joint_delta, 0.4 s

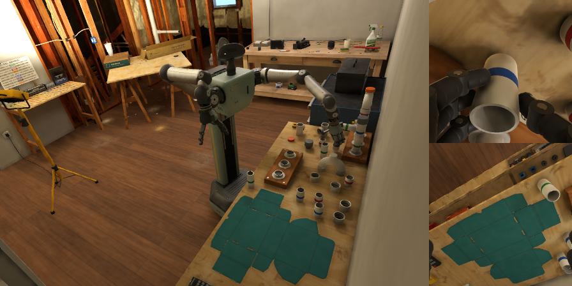R joints 11 135 -1 108 -74 42 31, 405 -498 400, 16 -1 -99, 14 99 1, 126, tips 0 -75 145, 23 74 147, 0 74 147, -23 74 147. L joints 98 17 -120 53 -72 8 94, 712 275 85, 14 21 -97, -84 54 0, 35, tips 0 23 144, 23 -18 145, 0 -29 147, -23 -19 145. Torso joints 711. Base. Camera 1309 -1167 1102, -67 50 -55, 66 74 -13

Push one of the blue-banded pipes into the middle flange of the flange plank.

Rr500500500 L623508480567451570485485t500479492i500507498m500523494r500508498 B500500500
